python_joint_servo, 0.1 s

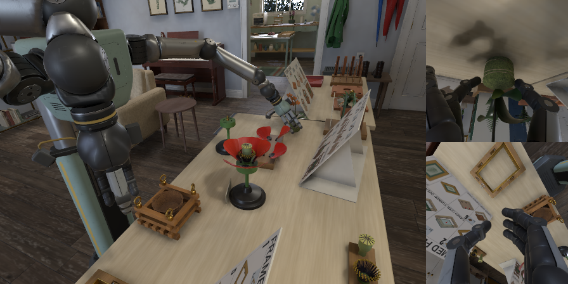R joints 138 49 -135 97 -80 28 -14, 529 -371 321, 1 0 -100, -80 59 -1, 21, tips 0 -20 145, 23 18 147, 0 19 147, -23 18 147. L joints 82 59 -122 56 -20 1 27, 687 646 46, 58 19 -79, -31 95 0, 60, tips 0 41 145, 23 -103 129, 0 -37 147, -23 -99 133. Torso joints 745. Base. Camera 836 -602 607, -40 78 -48, 91 42 -7
right.servo_j([2.406, 0.849, -2.349, 1.701, -1.398, 0.491, -0.245])
right.gripper.move(0.021)
right.move_thumb(0.000, -0.020, 0.145)
right.move_index(0.023, 0.018, 0.147)
right.move_middle(0.000, 0.019, 0.147)
right.move_ring(-0.023, 0.018, 0.147)
left.servo_j([1.440, 1.032, -2.125, 0.973, -0.348, 0.014, 0.473])
left.gripper.move(0.060)
left.move_thumb(0.000, 0.041, 0.145)
left.move_index(0.023, -0.103, 0.129)
left.move_middle(0.000, -0.037, 0.147)
left.move_ring(-0.023, -0.099, 0.133)
torso.move(0.745)
base.move(0.000, 0.000, 0.000)

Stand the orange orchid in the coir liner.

right.servo_j([2.405, 0.848, -2.349, 1.700, -1.398, 0.492, -0.245])
right.gripper.move(0.020)
right.move_thumb(0.000, -0.019, 0.145)
left.servo_j([1.441, 1.032, -2.125, 0.974, -0.348, 0.013, 0.473])
left.gripper.move(0.038)
left.move_thumb(0.000, 0.037, 0.145)
left.move_middle(0.000, -0.025, 0.147)
left.move_ring(-0.023, -0.103, 0.128)
